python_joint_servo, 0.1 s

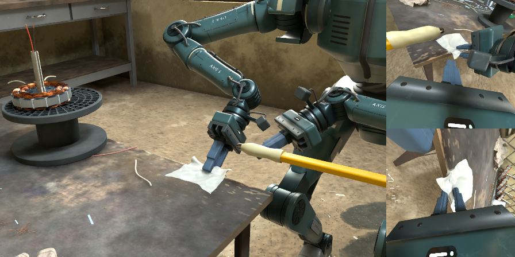R joints 56 65 -98 134 -1 -68 3, 417 -231 2, 76 0 -65, 65 1 76, 16. L joints 62 9 -106 118 -7 -75 86, 360 -137 47, 70 -56 -45, -63 -77 -1, 0. Torso joints 125. Camera 1075 221 432, -74 -56 -38, -60 80 -2
right.servo_j([0.983, 1.136, -1.715, 2.330, -0.013, -1.191, 0.060])
right.gripper.move(0.016)
left.servo_j([1.088, 0.158, -1.854, 2.055, -0.123, -1.306, 1.498])
left.gripper.move(0.000)
torso.move(0.125)

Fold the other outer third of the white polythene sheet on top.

right.servo_j([1.109, 1.118, -1.670, 2.287, 0.417, -1.185, -0.129])
right.gripper.move(0.012)
left.servo_j([1.089, 0.158, -1.853, 2.055, -0.121, -1.305, 1.497])
